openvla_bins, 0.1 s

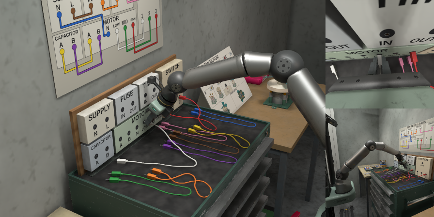R -51 47 1520, -47 61 64, 53 -38 76, 12. Camera 1732, -3 -90 -43

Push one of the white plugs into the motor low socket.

128 128 129 128 128 128 0
